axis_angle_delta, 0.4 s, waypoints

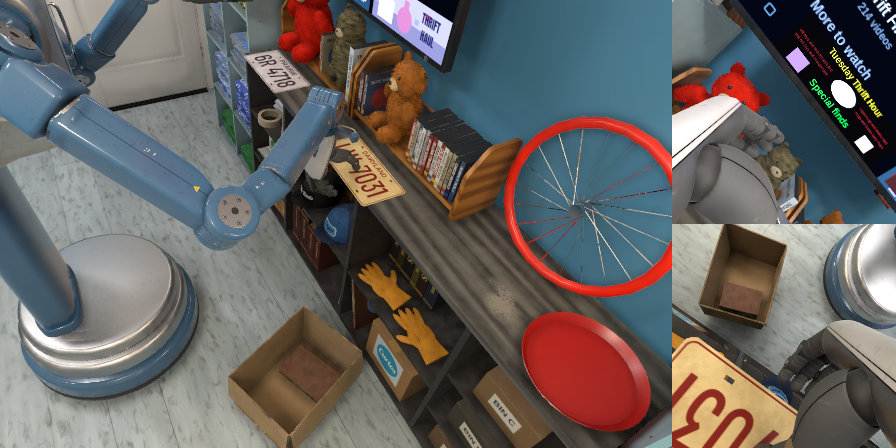R 785 -315 777, 66 0 -75, -75 0 -66, 81, tips 21 15 177, 30 118 178, 6 118 178, -18 119 173, -39 122 155. L 683 174 1167, 56 -83 -4, -83 -56 0, 136, tips 21 15 175, 30 -148 177, 6 -149 178, -18 -150 173, -40 -147 146. Camera 201 -1148 1676, 39 56 -74, 87 -50 8

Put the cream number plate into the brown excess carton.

right position: -0.2 1.2 -1.6; rotation: -0.02 -1.00 0.03 0.2; gripper: 7.1; thumb: 0.0 -0.1 0.0; index: 0.0 0.1 0.0; ring: 0.0 0.0 0.0
left position: -0.1 0.0 0.0; rotation: -0.21 -0.83 -0.52 0.1
